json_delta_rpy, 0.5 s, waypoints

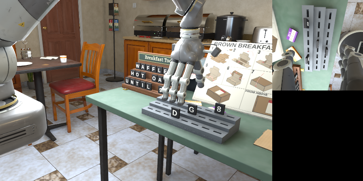R 597 -227 124, 9 0 -100, -99 6 -9, 152, tips 0 -89 177, 30 87 180, 0 88 179, -30 89 178. Base. Camera -73 -571 340, 72 63 -29, 66 -75 1

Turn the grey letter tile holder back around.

{"arm": {"position": {"x": 6.1, "y": -0.8, "z": -73.1}, "rotation": {"roll": -0.1, "pitch": 0.0, "yaw": 0.0}, "thumb": {"thumb_x": 0.0, "thumb_y": 0.3, "thumb_z": -1.3}, "index": {"index_x": 0.0, "index_y": -1.0, "index_z": -1.9}, "middle": {"middle_x": 0.0, "middle_y": -0.9, "middle_z": -1.1}, "ring": {"ring_x": 0.0, "ring_y": -2.5, "ring_z": -0.2}}}
